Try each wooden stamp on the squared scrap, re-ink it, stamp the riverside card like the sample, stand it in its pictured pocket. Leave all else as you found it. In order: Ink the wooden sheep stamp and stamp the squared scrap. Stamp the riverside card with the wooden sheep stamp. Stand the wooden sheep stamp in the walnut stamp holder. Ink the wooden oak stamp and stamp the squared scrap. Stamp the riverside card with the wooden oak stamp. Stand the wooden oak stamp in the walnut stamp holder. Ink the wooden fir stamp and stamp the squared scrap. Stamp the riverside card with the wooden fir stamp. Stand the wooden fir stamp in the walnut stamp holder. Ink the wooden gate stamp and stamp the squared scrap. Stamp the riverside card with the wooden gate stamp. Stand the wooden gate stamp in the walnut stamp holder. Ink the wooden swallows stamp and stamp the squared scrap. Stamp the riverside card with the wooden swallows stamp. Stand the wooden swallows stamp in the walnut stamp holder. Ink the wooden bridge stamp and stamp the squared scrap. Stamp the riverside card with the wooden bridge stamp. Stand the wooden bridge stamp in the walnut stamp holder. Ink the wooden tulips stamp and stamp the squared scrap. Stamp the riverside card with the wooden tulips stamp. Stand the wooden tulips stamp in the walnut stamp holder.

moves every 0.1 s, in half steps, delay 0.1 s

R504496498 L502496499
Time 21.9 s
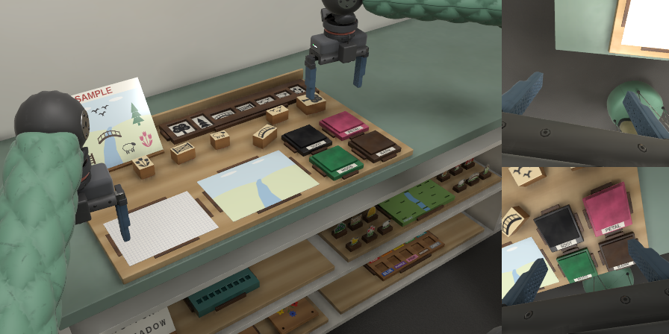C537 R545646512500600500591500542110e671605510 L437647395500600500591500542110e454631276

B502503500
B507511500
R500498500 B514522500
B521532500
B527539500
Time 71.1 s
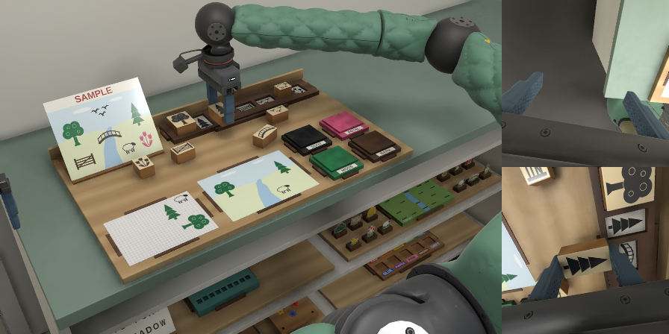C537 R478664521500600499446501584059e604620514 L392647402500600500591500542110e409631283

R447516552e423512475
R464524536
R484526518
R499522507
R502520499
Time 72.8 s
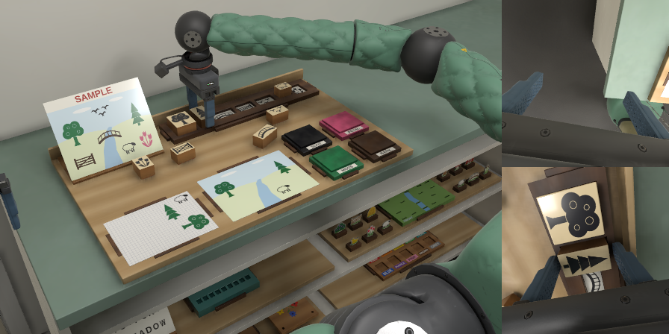C537 R469671530500600500446500584072e595623511 L392647402500600500591500542110e409631283

R497442473e480476489
R492456447500498500500e477478488
R485474423500496500500
R480492402500494500500
R477498394500492500500
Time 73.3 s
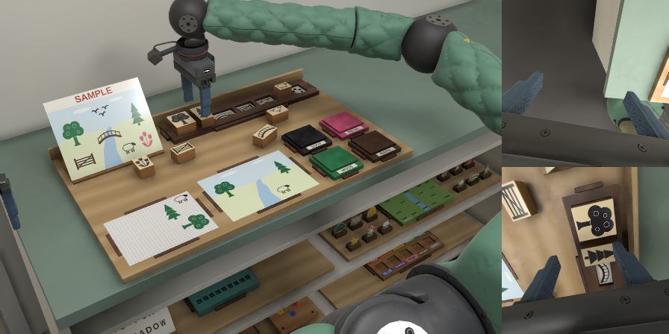C537 R467661517500600500445500583072e593618510 L392647402500600500591500542110e409631283

R479500395500492500500
R483506403e462508484
R489516432e470508487
R494524463498498501500
R500518485
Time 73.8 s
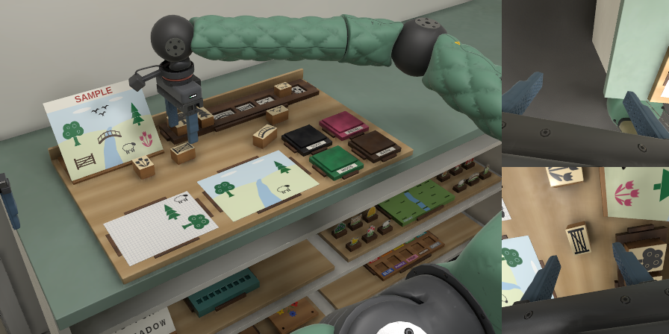C537 R462663495500600501441499581072e588619508 L392647402500600500591500542110e409631283

hold
hold
hold
hold
R502514499500500500474
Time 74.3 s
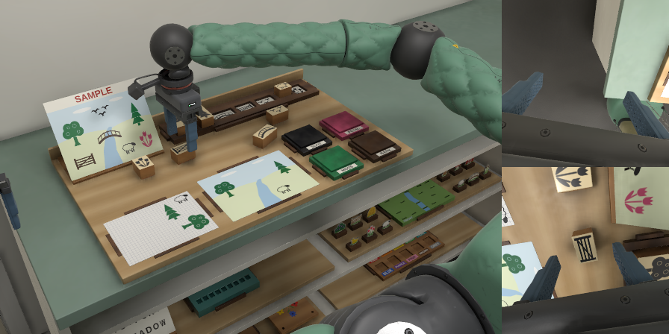C537 R462665494500600500441500580072e588620508 L392647402500600500591500542110e409631283

R502532499
R502542499
R502536499
R502520499
hold
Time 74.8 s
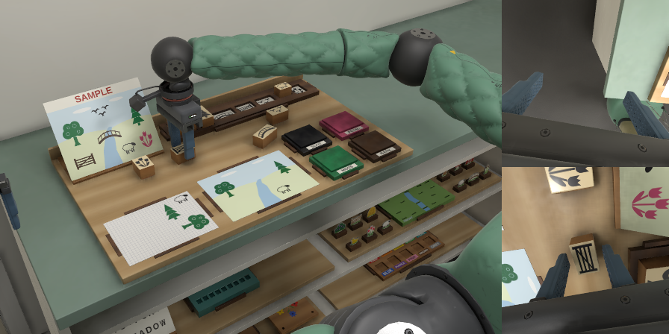C537 R461674494500600500441500580046e588625508 L392647402500600500591500542110e409631283

R504496498
hold
R502496499500500500460
R502498499500500500460
R502498499500500500460
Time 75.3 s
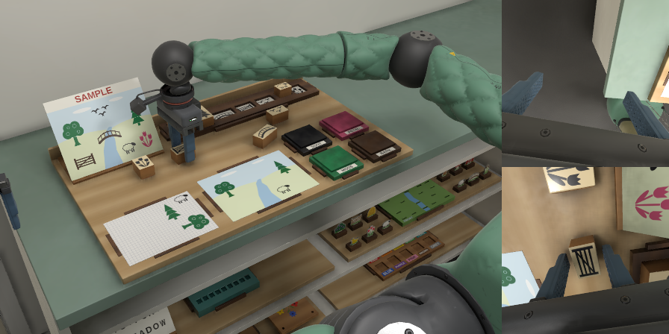C537 R461674494500600500441500580042e588625508 L392647402500600500591500542110e409631283

R504496498500500500469
R504494498
R504476500
R506454499
R520436500e499468498
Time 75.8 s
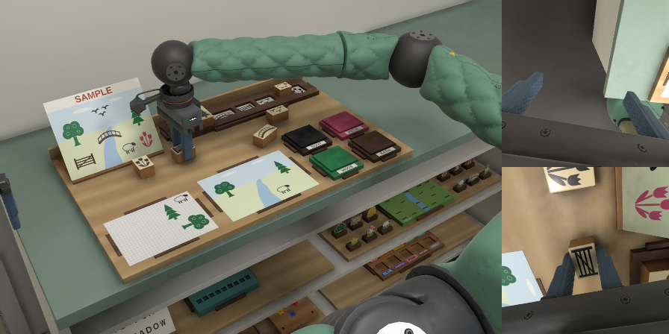C537 R462672494500600500441500580029e588623508 L392647402500600500591500542110e409631283

R538434501
R564448506
R587474507
R604494508500502500500e584508530
R613498508e595506530
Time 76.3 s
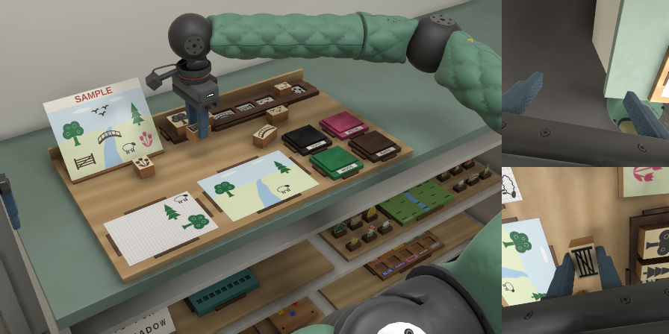C537 R476661495500600500441500580029e604618514 L392647402500600500591500542110e409631283

R618496509e597508527
R618498509e598510522
R620500510e600512519
R620498508499502498500e605508514
R622498509
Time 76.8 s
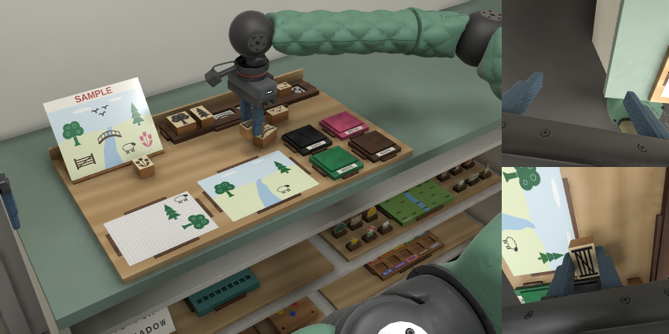C537 R506661498499600501441499581029e633619520 L392647402500600500591500542110e409631283

R620498508
R618498509
R620498510e612510496
R620496510500502500500e611504490
R620496510
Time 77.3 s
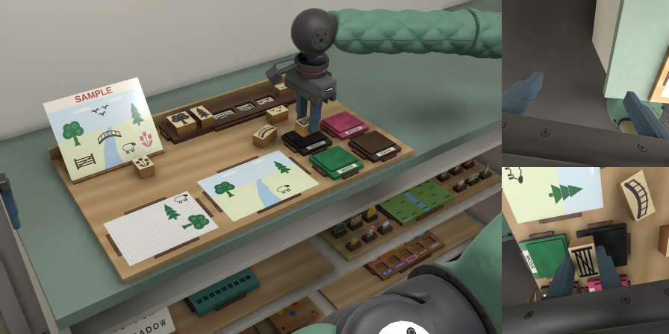C537 R536661500500600501442499582029e663621519 L392647402500600500591500542110e409631283

R618498509
R616500509
R598510509
R579522506e575512477
R549534502e542514486
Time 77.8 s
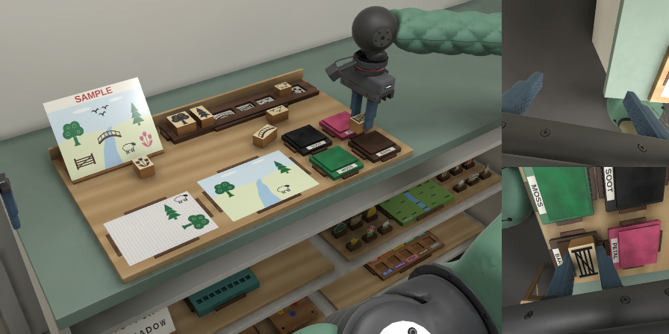C537 R564662503499600501443499582029e690624513 L392647402500600500591500542110e409631283

R524540500
R506542499
R503532501
hold
R504514500
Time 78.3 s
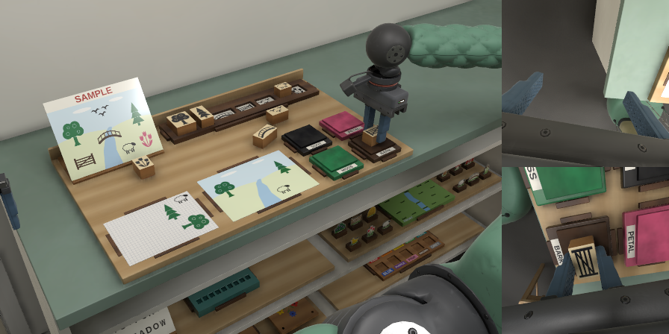C537 R568670503500600501443499582029e693627512 L392647402500600500591500542110e409631283

hold
hold
R502496499
R498476495
R474460481500502500500
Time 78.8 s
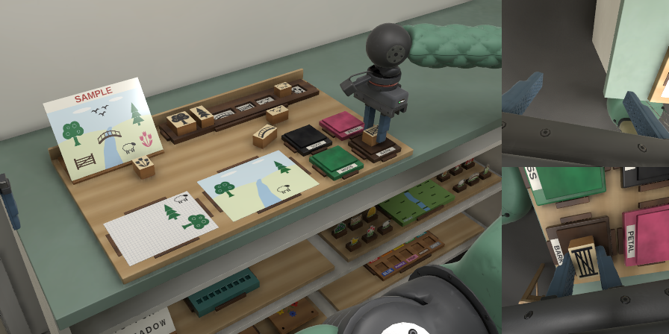C537 R568669503500600500443500582029e693627512 L392647402500600500591500542110e409631283

R449452464
R424466448e403474528
R410478440
R403490436
R401496435
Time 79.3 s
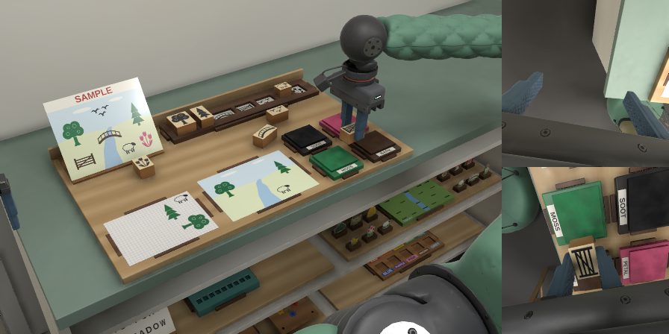C537 R548662490501600501443500582029e670621518 L392647402500600500591500542110e409631283

R403498436e376496516
R401496435499502503500e375488510
R403496436
R400498433500502500500
R403498434
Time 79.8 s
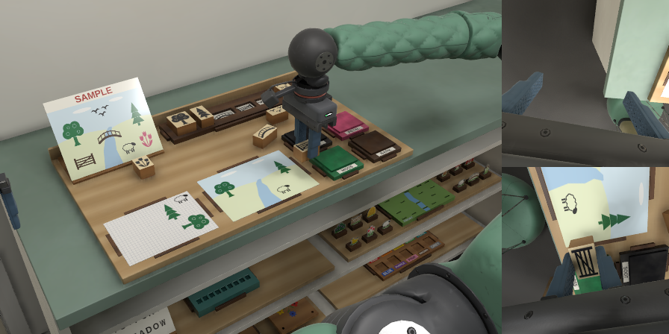C537 R522662474501600500444500583029e638618520 L392647402500600500591500542110e409631283

R403498436501502502500
R401496435e377494480
R403496436e379494475
R403496434e380498471
R401498435e379500464
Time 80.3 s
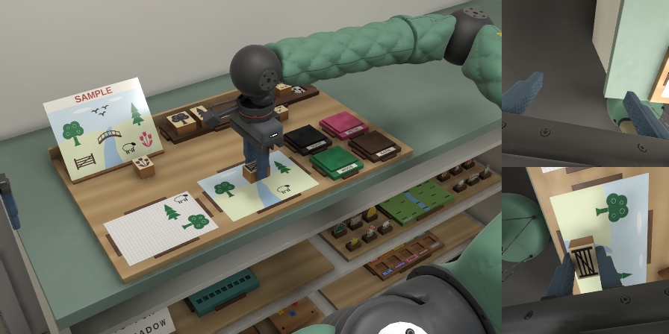C537 R496662457500600501445500584029e607616515 L392647402500600500591500542110e409631283

R403498436500502500500e380500457
R401498435e382498452
R403502434
R407510439
R419526446499502503500
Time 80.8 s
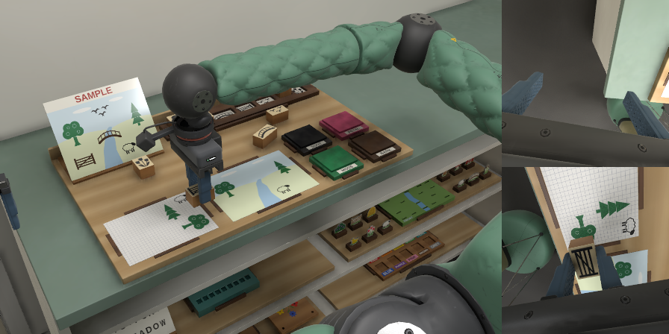C537 R470663441501600500446500584029e579615503 L392647402500600500591500542110e409631283

R437538458
R465544476
R487542490e480524489
R499536498
R502528499
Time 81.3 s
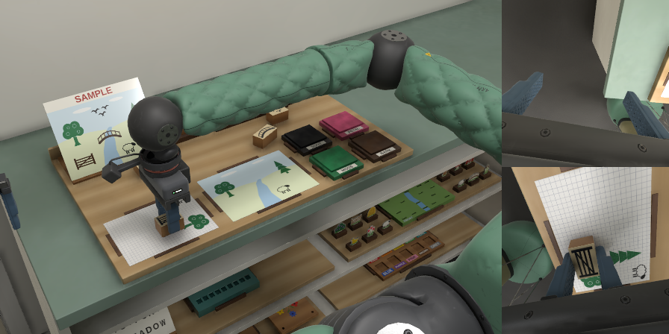C537 R461674435500600500447500585029e570621498 L392647402500600500591500542110e409631284

R502514499
R502510499
R502494499
R504474498
R510446502
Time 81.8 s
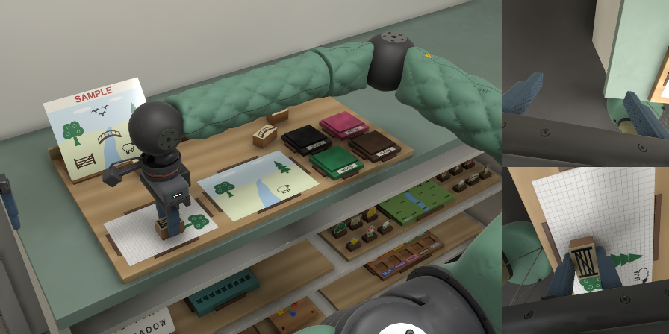C537 R461673435500600500447500585029e570621498 L392647402500600500591500542110e409631284

R519430509
R538450520
R556478532e542494525
R577494549e568504540
R594496559e583504544
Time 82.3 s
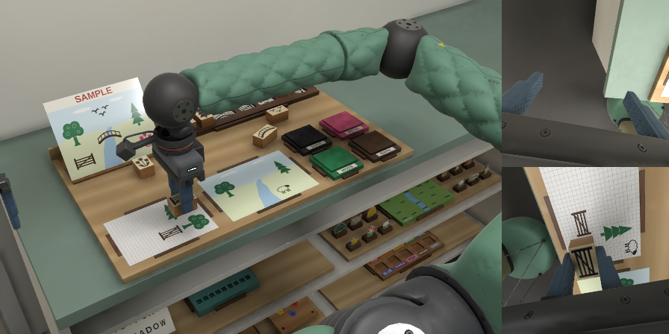C537 R471663442500600500447500585029e581616504 L392647402500600500591500542110e409630284

R601498560
R602496562
R602496562
R602498562e602506533
R602498562
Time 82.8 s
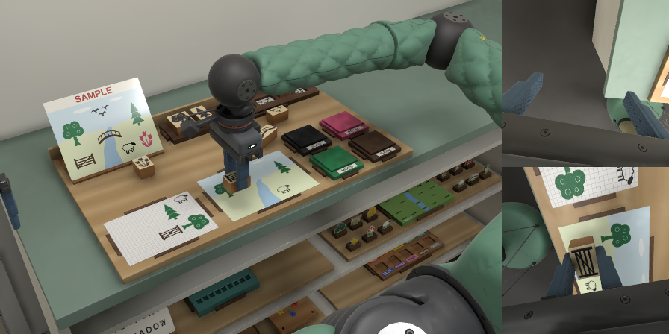C537 R497663458500600500447500585029e609617515 L392647402500600500591500542110e409631283

R603496564
R603498564
R603498564
R599498561e607510509
R603496564e614506504
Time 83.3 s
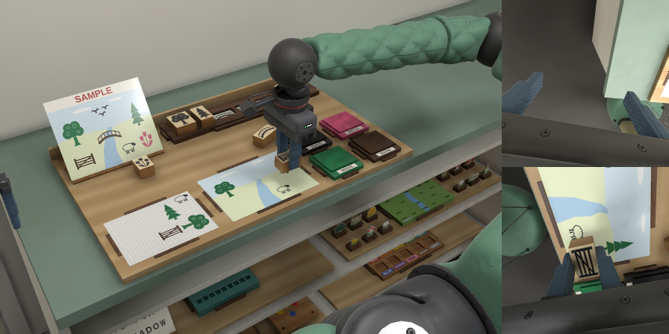C537 R523664474500600500447500585029e640620520 L392647402500600500591500542110e409631283

R602496562e611508499
R603496564e616512494
R599498561e609510489
R600498563
R600498563
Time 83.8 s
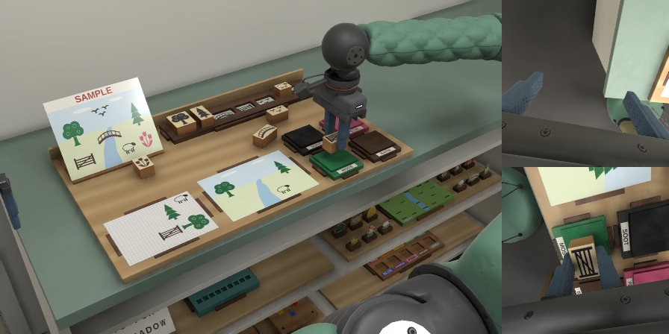C537 R548664490500600500447500585029e671622518 L392647402500600500591500542110e409631283

R599496561
R584500550
R565506539
R539522524e534514489
R521534513e517512494
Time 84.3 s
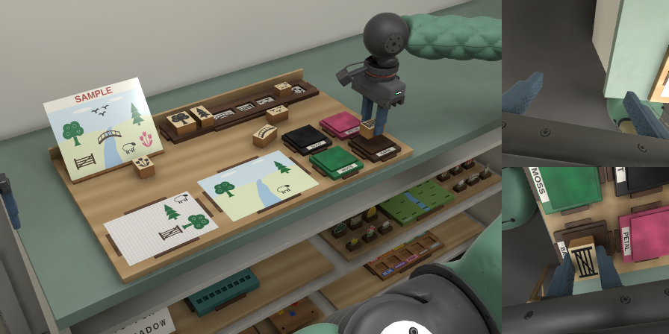C537 R567665502500600500447500585029e692625512 L392647402500600500591500542110e409631283

R508538503e500516500
R504530500
R502516499
hold
hold
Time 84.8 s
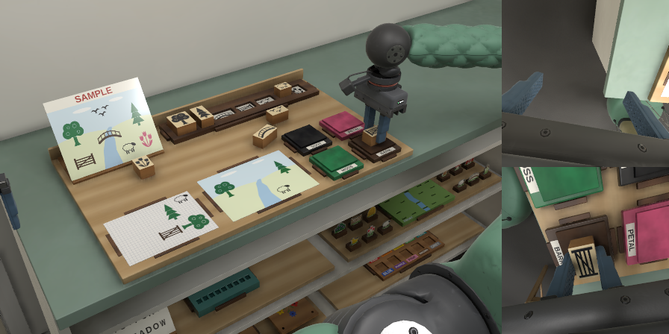C537 R568670503500600500447500585029e693627512 L392647402500600500591500542110e409631283

hold
R502496499
R498478496
R482466484
R459462468
R434474451e417480526
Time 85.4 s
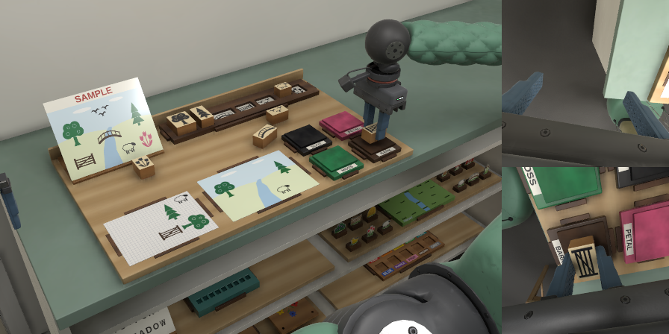C537 R565666501500600500447500585029e688625514 L392647402500600500591500542110e409631283

R417488443
R408498436
R405498435
R407498434e377496518
R410496435e380492512
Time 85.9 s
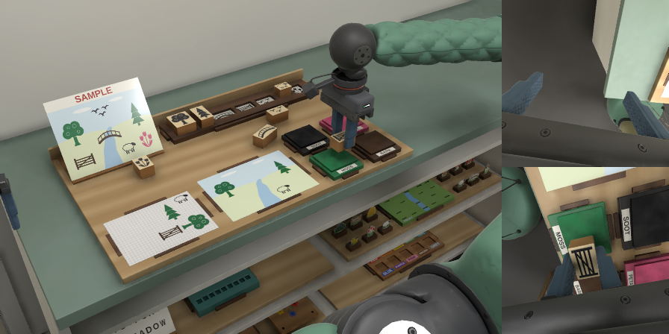C537 R543664486501600500447500585029e660622520 L392647402500600500591500542110e409631283

R410496435e375492505
R404496433e376496503
R405498435e376496496
R408498436
R408498436
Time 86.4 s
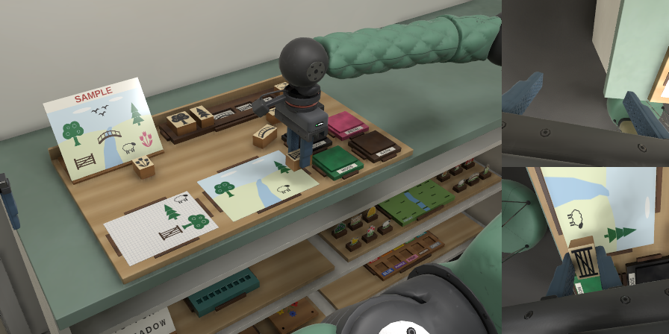C537 R518664470501600500447500585029e630619520 L392647402500600500591500542110e409631283

R407498434
R418504440
R429512449e410506479
R452526467
R477536482
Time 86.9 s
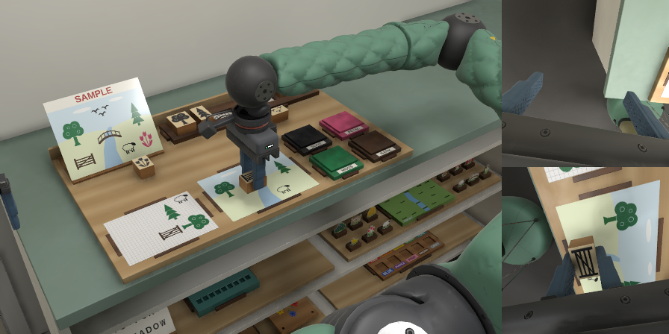C537 R496666455501600500447500585029e606619515 L392647402500600500591500542110e409630283

R493536494
R501528497
R502524499
R502520499
R502514499
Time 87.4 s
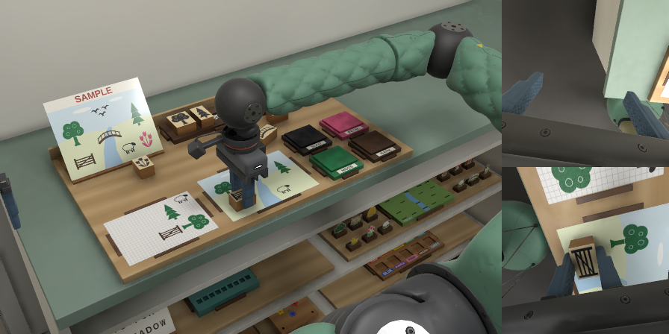C537 R494674454500600500447500585029e605623515 L392647402500600500591500542110e409630283

hold
hold
R502496499
R502478504
R502456523
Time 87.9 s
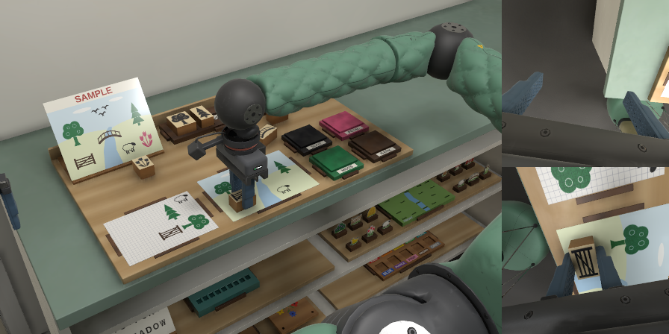C537 R494674454500600500447500585029e605623515 L392647402500600500591500542110e409630283

R505444546
R507454576e527480506
R505468599e532490508
R504484612e532498508
R503492610
